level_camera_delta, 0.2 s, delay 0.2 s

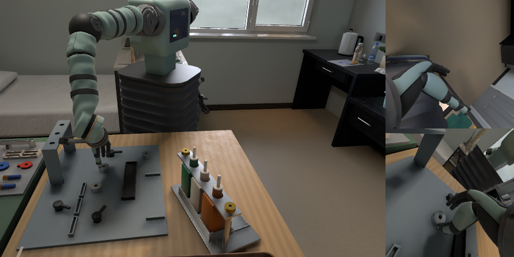R -273 535 755, 0 100 1, 3 -1 100, 46, tips 13 10 104, 20 69 105, 5 69 105. L 113 657 1515, 53 10 -84, -17 -96 -22, 81, tips 13 10 103, 18 -89 104, 3 -90 105. Base. Camera 1469, 2 47 88, 100 -4 0

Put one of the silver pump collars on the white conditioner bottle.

R500527501499500500500t500500500i500500500 L500500500500500500500 B500500500
